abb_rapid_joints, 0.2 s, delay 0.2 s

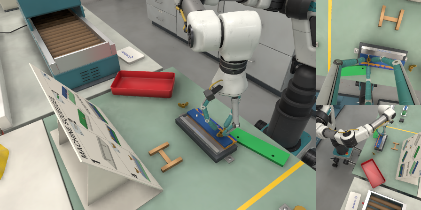R joints 111 19 -98 75 -77 90 -9, 605 12 928, 0 0 -100, -44 -90 0, 24, tips 0 -19 200, 16 9 200, -16 9 200. Torso joints 247. Camera 1009 277 1427, -43 -62 -66, -78 62 -7
MoveAbsJ [111.2,18.9,-98.4,74.9,-76.9,89.7,-9.0], vmax, fine, tool0;
g_MoveTo 24.2;
Set_thumb [0.0,-18.6,199.9];
Set_index [16.1,8.9,199.6];
Set_middle [-16.2,9.0,199.8];
Set_torso [246.9];

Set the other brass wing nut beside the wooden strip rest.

MoveAbsJ [113.6,18.8,-102.2,75.2,-73.8,87.1,48.5], vmax, fine, tool0;
g_MoveTo 24.3;
Set_thumb [0.0,-18.7,199.8];
Set_index [16.3,8.6,199.7];
Set_middle [-15.6,9.7,199.9];
